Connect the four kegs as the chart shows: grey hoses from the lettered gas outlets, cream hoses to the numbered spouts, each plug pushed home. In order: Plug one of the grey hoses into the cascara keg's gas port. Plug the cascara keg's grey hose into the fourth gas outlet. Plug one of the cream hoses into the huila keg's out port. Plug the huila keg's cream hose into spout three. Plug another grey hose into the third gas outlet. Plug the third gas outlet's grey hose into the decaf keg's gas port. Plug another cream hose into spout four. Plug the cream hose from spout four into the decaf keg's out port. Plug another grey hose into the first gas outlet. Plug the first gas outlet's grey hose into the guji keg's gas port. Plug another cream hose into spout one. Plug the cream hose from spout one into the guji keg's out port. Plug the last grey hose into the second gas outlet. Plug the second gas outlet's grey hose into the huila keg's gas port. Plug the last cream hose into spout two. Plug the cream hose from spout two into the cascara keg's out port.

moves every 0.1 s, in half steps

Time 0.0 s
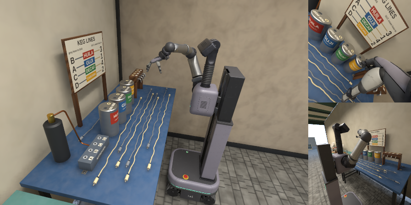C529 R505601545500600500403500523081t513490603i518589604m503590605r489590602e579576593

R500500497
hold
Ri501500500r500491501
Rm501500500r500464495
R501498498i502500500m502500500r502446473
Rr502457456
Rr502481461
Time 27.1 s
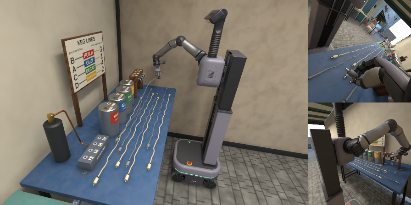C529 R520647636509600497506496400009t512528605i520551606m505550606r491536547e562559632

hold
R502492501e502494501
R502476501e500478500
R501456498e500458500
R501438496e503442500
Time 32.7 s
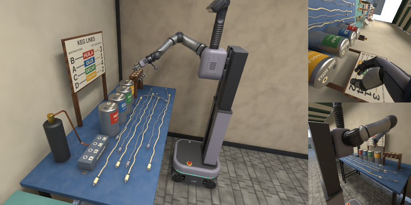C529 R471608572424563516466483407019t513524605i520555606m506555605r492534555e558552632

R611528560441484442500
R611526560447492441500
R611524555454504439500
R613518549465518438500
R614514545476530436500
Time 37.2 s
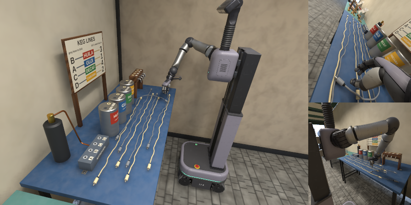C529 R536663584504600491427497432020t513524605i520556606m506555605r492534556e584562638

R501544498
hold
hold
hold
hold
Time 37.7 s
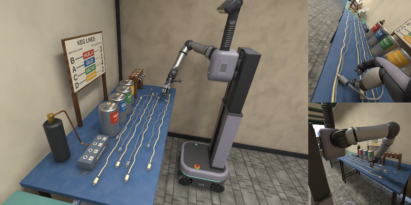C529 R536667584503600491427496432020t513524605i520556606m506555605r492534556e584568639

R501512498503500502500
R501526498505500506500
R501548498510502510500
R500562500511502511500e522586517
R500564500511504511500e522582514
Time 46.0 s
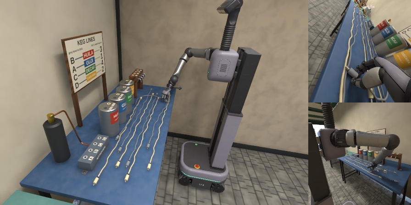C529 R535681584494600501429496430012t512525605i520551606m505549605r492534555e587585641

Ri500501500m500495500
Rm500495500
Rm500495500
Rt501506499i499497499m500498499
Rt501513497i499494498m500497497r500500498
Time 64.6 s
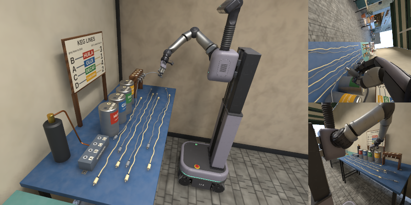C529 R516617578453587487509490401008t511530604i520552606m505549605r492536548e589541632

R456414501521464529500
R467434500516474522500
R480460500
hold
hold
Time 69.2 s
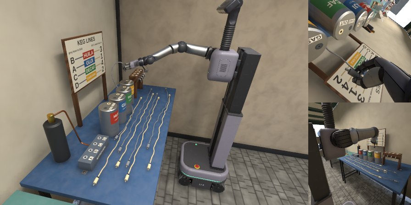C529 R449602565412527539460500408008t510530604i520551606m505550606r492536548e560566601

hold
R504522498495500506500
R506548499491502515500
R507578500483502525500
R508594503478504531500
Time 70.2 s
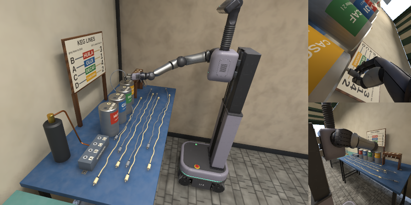C529 R450624566408512538460478411008t510530604i520551606m505550606r492536548e563596601

R504518498
R501512498
R502512497
R501510498
R502510497
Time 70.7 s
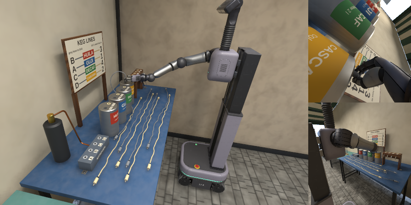C529 R450626566408511538461477411008t510530604i520551606m505550606r492536548e563598599

hold
hold
hold
hold
R502514504501500498500t505519493i498489496m500491496r500501499e504512498
R502524507504500498500t505520493i498488496e505514496
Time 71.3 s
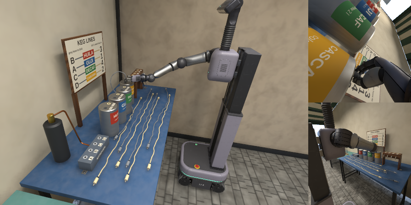C529 R450627565408511538461477411008t510530604i520551606m505550606r492536547e563599599

R502532507507500498500e505516494
R501534508508500496500e503512492
R502536507
R501538506506498492500
R501538506
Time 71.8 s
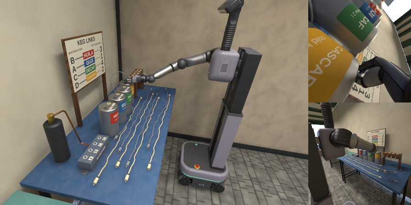C529 R451628566408509538461480410008t509533604i519554607m505552606r492536547e563600597

R500540507
R501538508
R501536508
hold
hold
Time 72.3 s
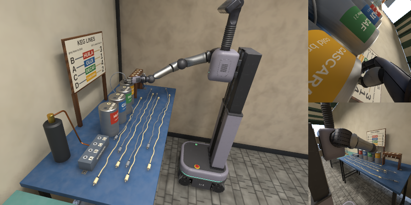C529 R450630566408510537461481410008t508534604i520555607m505554607r492536547e563600597

R502530507
R502526504
R501512498498502496500
R500498493494502498500
R500492493493502500500
R500488493t504512496i499489497m500491496
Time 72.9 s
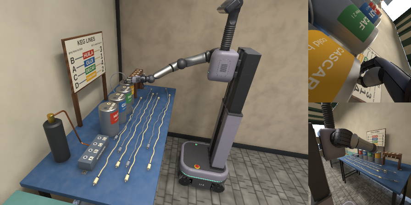C529 R450629566408511538460478411008t509533604i520554607m505552607r492536547e563600598

R502490494497500500500t501504498i500497499m500498499
Rt499500499i499502500m499502500
Rt499499499i499504500m499504500
Rt499498500i499505500m499505500
Rt500496500i499505500m500505500
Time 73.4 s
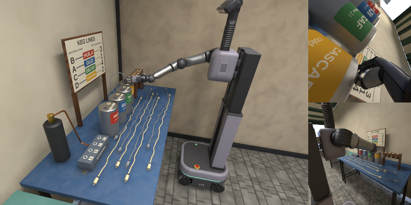C529 R450628566408511538461477411015t509530604i519558607m504557607r492536547e563599598

Rt502490500i500504499m500505499r500499504
Rt503492500i500501499m501501499
Ri501499499r500499504
Rt502498500i501498499r500499504
R504498498m500499500r500499504
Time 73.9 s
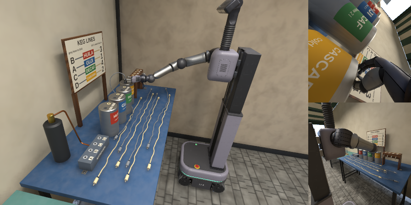C529 R450628566408511538461477411025t512521604i520559605m505559606r492535552e563599598

R512498494i500499500r500499504
R525496491
R542488484
R557474478e515498559
R571452474
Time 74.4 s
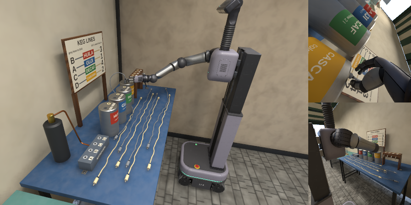C529 R456626563408511538460477411025t512521604i520558605m505558606r492534556e565599604

R575436472
R569432472
R557442478
R537462485
hold
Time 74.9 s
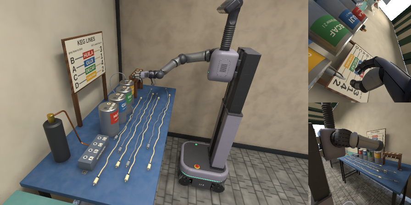C529 R467616559408511538460477411025t512521604i520558605m505558606r492534556e567594614

R508490496
hold
hold
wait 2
R504498498498500499500i500498500m500498500
R507498500495500494500t501501500m500498499
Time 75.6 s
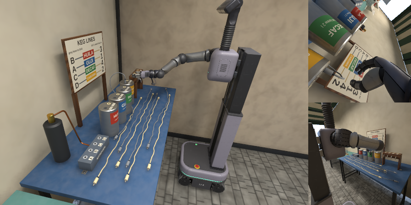C529 R468615559408512538460477411024t512521604i520557606m505557606r492534556e567593615

R515496504488500486500t501507499i500496499m500495498r500500499e508492519
R524494511478500470500t501500500i500498499m500498499r500499500e511480531
R537492518466500456500t501506499i499496499m500496499r500500499e514466544
R547490521457500444500t500499501i500501501m500501501r500500501e518450552
R553490523453500436500t500504499i500499500m500499500r500500499e520438553
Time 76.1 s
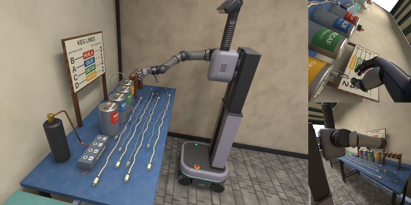C529 R473615561414539533454470416016t513525604i520554605m505554605r492534555e569589621

R555490524451500432500t499497501i500502501m500502501r500500501e524430554
R555490527448502433500t499498501i500501500e527428551
R556492525449506435500
R555494524448514443500
R555496520453530456500
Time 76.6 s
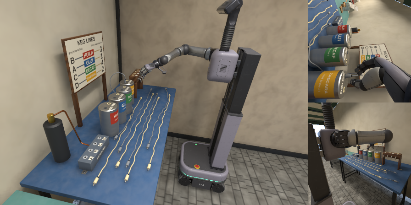C529 R485615566439578515438465430019t512523605i520555605m505555605r492534556e574576630

R557500518458546470500
R557500514463560482500e515534514
R557502514467570490500e508542506
R557502514469578494500e498540493
R557502514471580495500e491536485
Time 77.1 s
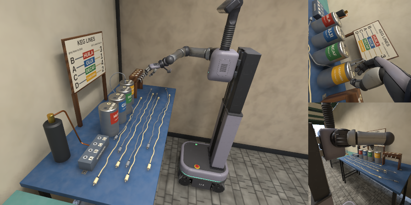C529 R496616569455588515413460471019t512523605i520555605m505555605r492534556e577580633

R554500511472578496500
R551500512475574496500
R541500509481560498500
R531500506486546499500
R519500502493528500500
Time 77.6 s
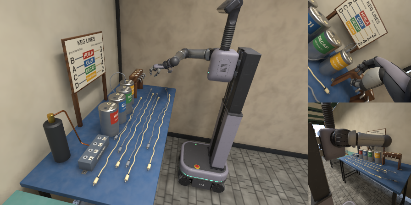C529 R505617571463591519409460515019t512523605i520555605m505555605r492534556e574585629

hold
hold
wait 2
R501498498500500500500
hold
B500504500
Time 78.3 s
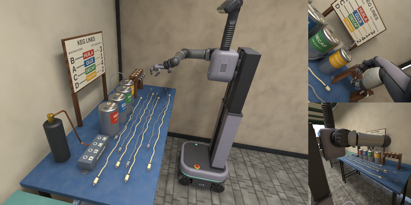C529 R505617571464591520410461519019t512523605i520555605m505555605r492534556e573585628

B501512500
B501521500
B502529500
R500500493 B502537500
B503544500
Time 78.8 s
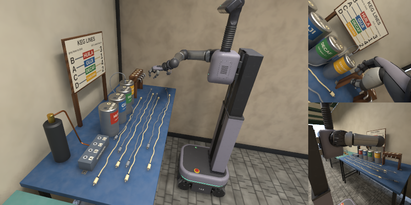C529 R502617558464591520410461519019t512523605i520555605m505555605r492534556e570585616

B503551500
B503557500
B503563500
B504567501
B504570501
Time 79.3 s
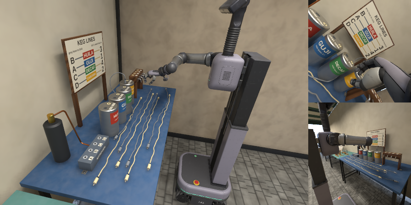C529 R494617527464591520410461519019t512523605i520555605m505555605r492534556e562585587

B504572500
B504574500
B504574500
B504573500
B504571500
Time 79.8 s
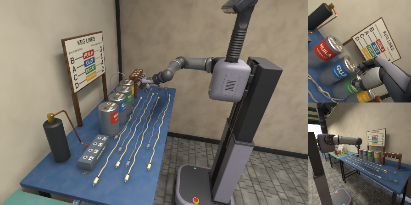C529 R483617490464591520410461519019t512523605i520555605m505555605r492534556e552585550

B504568500
B504564501
B503559501
B503554500
B502547500
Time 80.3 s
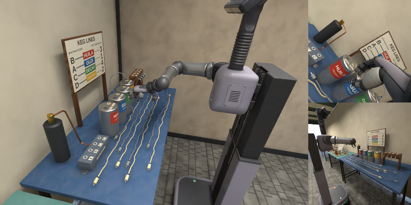C529 R475617459464591520410461519019t512523605i520555605m505555605r492534556e543585519

B502540500
B502532500
B502524500
B501516500
hold
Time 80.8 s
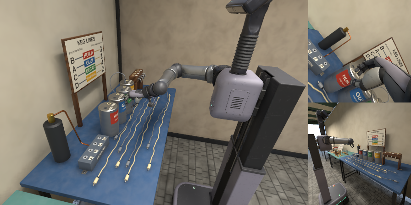C529 R471617446464591520410461519019t512523605i520555605m505555605r492534556e539585504

hold
hold
hold
hold
hold
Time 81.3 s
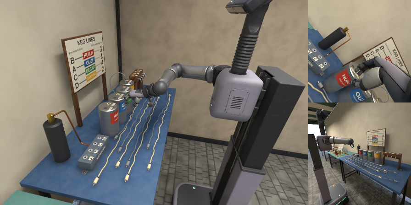C529 R472617447464591520410461519019t512523605i520555605m505555605r492534556e539585504

R498514499502500504500
R495536504507500508500
R488572509512502517500
R481606511519502525500e501552483
R476634515522502530500e501570473
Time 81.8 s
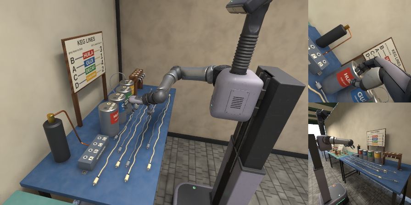C529 R469628449457586526414452517019t512523605i520555605m505555605r492534556e539589502

R473650515524502531500e501580463
R468652516519498522500e502574461
R459648514507494508500e502562464
R450634512493488487500e501540473
R443618512479486471500e500524480
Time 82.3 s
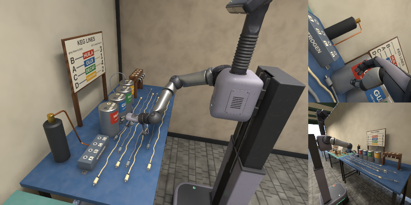C529 R461656452450581531417445511019t512523605i520555605m505555605r492534556e539602496

R448590508476486466500e497512485
R458564506476488469500
R475536503483492479500
R487516500
hold
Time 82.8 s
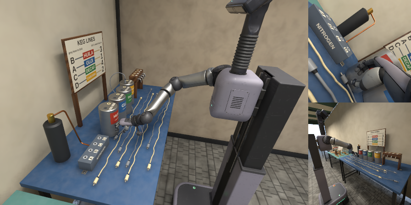C529 R455667453462591517409460511019t512523605i520555605m505555605r492534556e539603493

hold
hold
hold
R494510501500498500500
R486524502
R474546505501494498500
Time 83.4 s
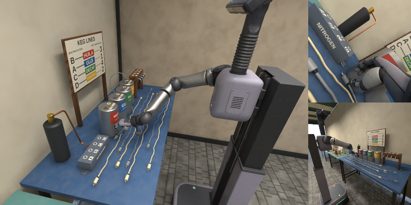C529 R454669453463591517409461511019t512523605i520555605m505555605r492534556e538603493

R465560506501494498500
R465562506500492500500
R471558505500494500500
R482546504
R492536501
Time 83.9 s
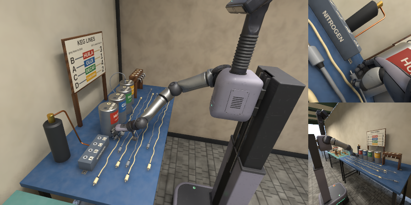C529 R448680454462591515408461507019t512524605i520555605m505555605r492534556e537608485

R498526499
R502524501t501499500
Rt502497500
Rt502495501
Rt502493502
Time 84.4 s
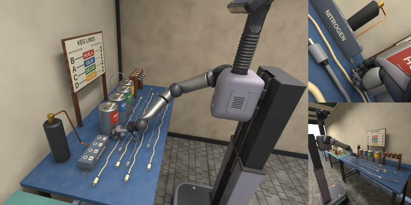C529 R448681454462591515408461507014t511529602i520556605m505555605r492534556e537609483

Rt503491503
Rt503490503
Rt503488503
Rt504487503
R497512500t504486503i500499500
R497508500t502493503i500496500m500496500
Rt501498502i500495500m500495500
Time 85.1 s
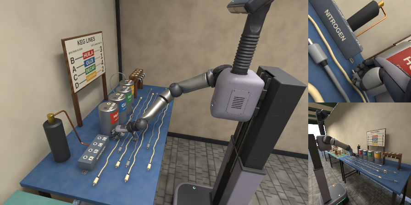C529 R448681454462591515408461507014t512528603i520555605m505554605r492534556e537609483

R499508502t501499502i500495500m500495500
Rt501496501i500499500m500499500
Rt502503499i499496499m500497498r500500499
Rt502511496i499493497m500493496r500500497
Rt503516494i498490496m499491496
